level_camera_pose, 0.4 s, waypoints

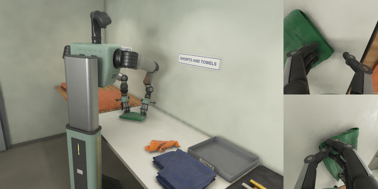R 53 684 1604, -19 90 -39, -42 -44 -80, 0, tips 0 -6 145, 23 -2 144, 0 11 148, -23 -2 144. L -137 685 1667, 4 100 -4, -55 5 83, 67, tips 0 43 145, 23 -42 147, 0 -41 146, -23 -42 147. Base. Camera 722, 1 30 95, 100 -5 0
R513671651481590461458456420000t500500500i500500500m500500500r500500500 L466671667504600496445505583067t500500500i500500500m500500500r500500500 B500500500

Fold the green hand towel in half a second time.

R514671651481590461459456420000t500511494i500500499m500489496
